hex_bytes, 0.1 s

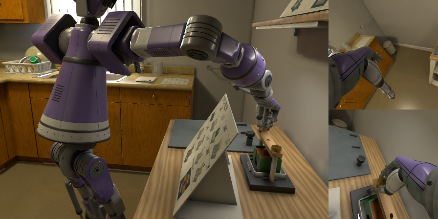R 380 342 922, 0 100 1, 77 0 63, 21, tips 14 28 124, 24 64 125, 6 63 125, -10 43 56. L -182 234 1522, 0 100 0, -62 0 -79, 96, tips 15 12 123, 21 -106 124, 4 -106 125, -13 -107 122. Base. Camera 1356, 0 29 96, 100 -2 0

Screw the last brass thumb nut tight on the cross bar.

8067F980180B80795BF02800800800800800800800800800800800800800800800800800800000800800800800800800800800800800800800800800800
